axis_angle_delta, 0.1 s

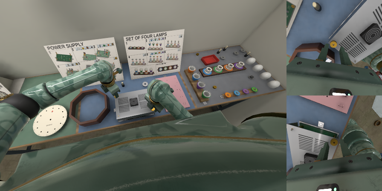R 280 -113 87, 0 0 -100, -86 -51 -1, 36. L 414 103 102, -1 1 -100, -87 -49 0, 36. Base. Camera 101 -13 630, 44 -9 -89, -21 -98 0

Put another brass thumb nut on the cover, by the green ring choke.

right position: 0.4 -0.9 0.1; rotation: -0.49 -0.30 0.82 1.2; gripper: 4.1
left position: -0.3 -0.5 0.1; rotation: 0.00 0.00 1.00 4.0; gripper: 4.1
base: 0.0 0.0 0.0
